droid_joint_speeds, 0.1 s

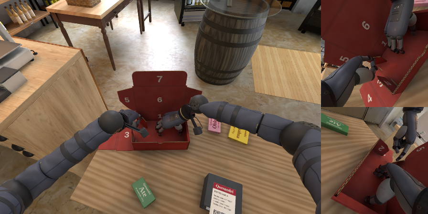R joints 54 30 -82 80 -88 49 124, 484 -43 817, 1 1 -100, -5 100 1, 72, tips 16 1 124, 21 89 125, 4 88 125, -13 90 122, -27 91 108. L joints 22 31 -46 115 15 -79 31, 474 127 876, 0 13 -99, -95 32 4, 0, tips 33 -79 95, 29 -111 121, 6 -40 64, -9 -38 59, -22 -37 54. Torso joints 776. Base. Head 0 52. Camera 121 0 1480, 62 0 -79, 0 -100 0

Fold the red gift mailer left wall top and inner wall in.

[0.00, -0.01, 0.00, 0.00, -0.01, 0.00, 0.01, 0.29, 0.000, 0.000, 0.000, 0.000, 0.000, 0.000, 0.000, 0.000, 0.000, 0.000, 0.000, 0.000, 0.000, 0.000, 0.000, -0.07, 0.85, 0.23, -0.02, 1.21, 1.01, -0.68, 1.00, 0.000, 0.000, 0.000, 0.001, 0.013, 0.000, 0.000, 0.000, 0.000, 0.000, 0.000, 0.000, 0.000, 0.000, 0.000, -0.001, 0.000, 0.000, 0.00, 0.00, 0.00]
